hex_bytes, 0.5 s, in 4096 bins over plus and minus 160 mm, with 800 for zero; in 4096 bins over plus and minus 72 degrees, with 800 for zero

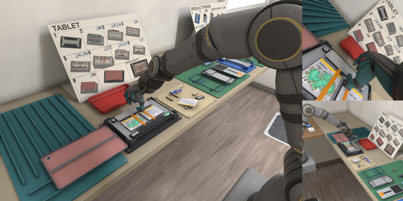R -43 417 554, 0 100 0, -69 0 72, 18, tips 14 18 90, 14 61 91, 5 37 62. Base. Camera 1303, 2 57 82, 100 -4 0

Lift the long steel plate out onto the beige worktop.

8037F68AA800800800C4E800800800800800800800800800800800800
